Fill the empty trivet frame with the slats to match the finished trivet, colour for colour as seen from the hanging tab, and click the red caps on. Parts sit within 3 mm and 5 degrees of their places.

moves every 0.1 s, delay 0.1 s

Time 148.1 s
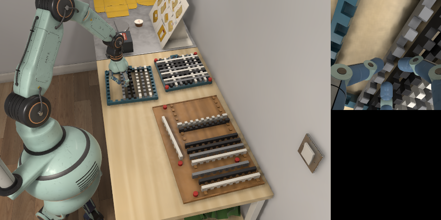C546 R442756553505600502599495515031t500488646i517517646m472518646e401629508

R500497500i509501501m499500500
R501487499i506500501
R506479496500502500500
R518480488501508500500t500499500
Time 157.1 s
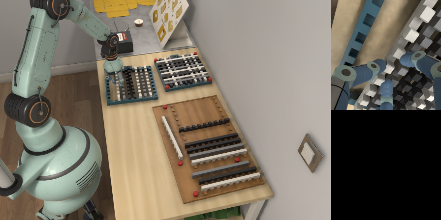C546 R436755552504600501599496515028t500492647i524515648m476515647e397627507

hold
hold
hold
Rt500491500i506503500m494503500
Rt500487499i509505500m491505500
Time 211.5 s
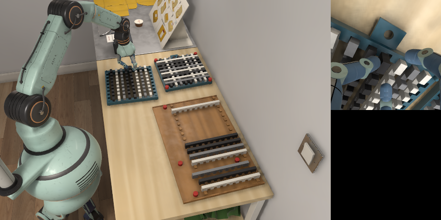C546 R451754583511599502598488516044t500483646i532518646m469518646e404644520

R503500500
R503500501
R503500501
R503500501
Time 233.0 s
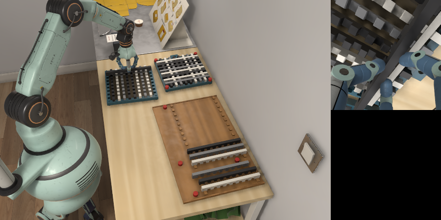C546 R450750571501600500482500598027t500490646i524514646m477514646e406638514

hold
hold
R500500500500502500500
R501502500500504500500
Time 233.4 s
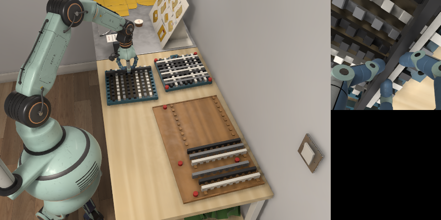C546 R450751571501600500483500598027t500490646i524514646m477514646e406638514

R500505500500503500500
R500507500
R500507500
R500506500
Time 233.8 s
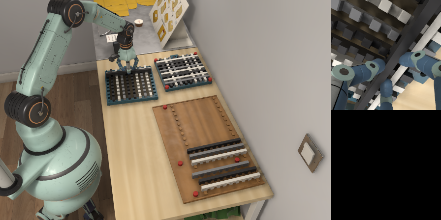C546 R450753571501600500486500599027t500490646i524514646m477514646e407639515

R500505500
R500505500
hold
hold
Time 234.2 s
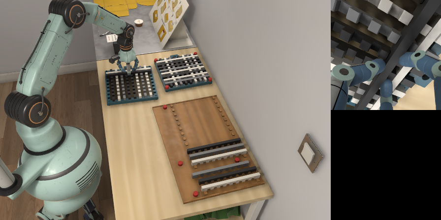C546 R450755571501600500486500599027t500490646i524513646m477514646e407640516

hold
Rt500492501i508505500m492505500
Rt500489501i512507500m488507500
Rt500487501i512507499m488507499
Rt500496501i506503500m488507500
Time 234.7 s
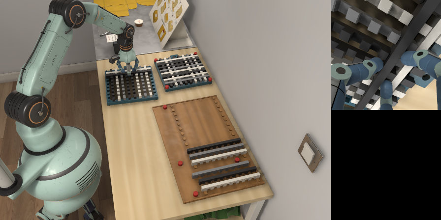C546 R450755571501600500486500599038t500485647i529516646m473517646e407640516

Rt500504500i503501501m490504501
Rt500507500i499498503m494502503
Rt500506499i496496503m499498503
Ri494495502m504494503
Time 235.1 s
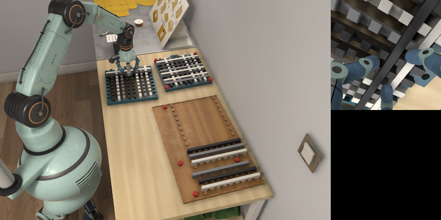C546 R450755571501600501486499599044t500483647i531518646m468520645e407640516

Ri493494501m507492503
Ri497498499m507492502
Ri501502498m504495500
Ri504504498m500500498
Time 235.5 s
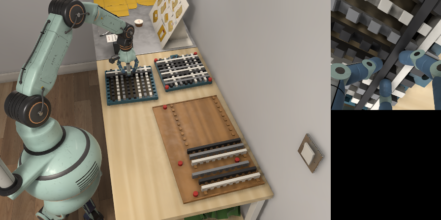C546 R450755571501600501486500599031t500486647i525513648m475513649e407640516

Rm494505497
R500497499m493508497
R501487498i501500500m493507498
R506479494m498502500
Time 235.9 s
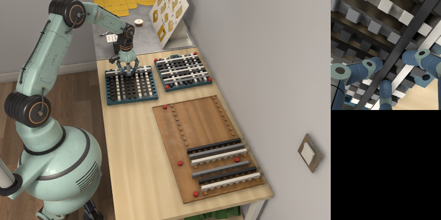C546 R450754571501600500486500599038t500486647i529516646m471518646e407639515

R517480482i500500501m500499501
R527485469m501498501
R532491462500499500500m501498501
R534494460
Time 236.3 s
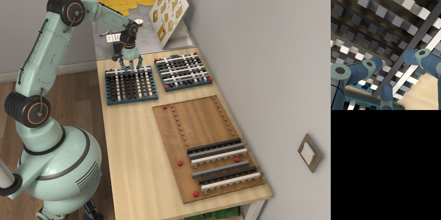C546 R457747563501600501486499599039t500486647i529516647m470518646e409635510

R535497459499499500500
R535499459499499500500
R536500458499498500500
R535500459
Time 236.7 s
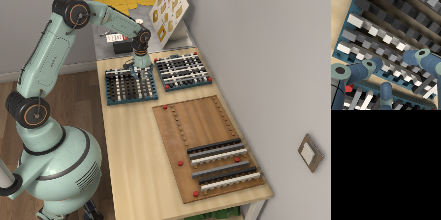C546 R474745543500600500484500599038t500486647i529516647m471517647e418631499

R536500458
R535500459500499499500
R535500460
R536500458499499500500
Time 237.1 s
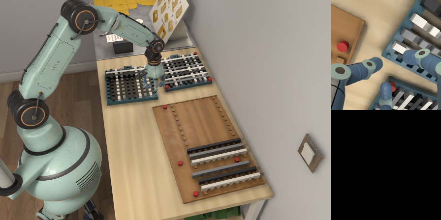C546 R489745524501600500482500598038t500486647i529516647m471517647e427632490

R536500458499499500500
R535500459
R536500458500499499500
R535501459
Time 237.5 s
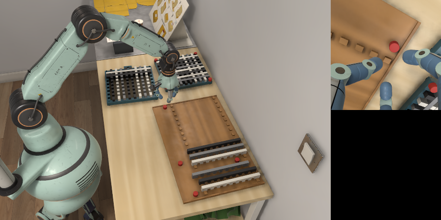C546 R502745508500600500481500598038t500486647i529516647m471517647e434634483

R535500460500499500500
R535500459499498500500
R535500459
R535500459500499499500
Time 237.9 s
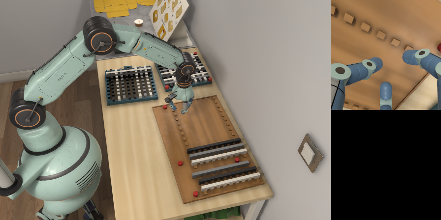C546 R517745489500600500479500598038t500486647i529516647m471517647e443640474

R535500459500499499500
R536501458
R535503460500499499500
R535504461
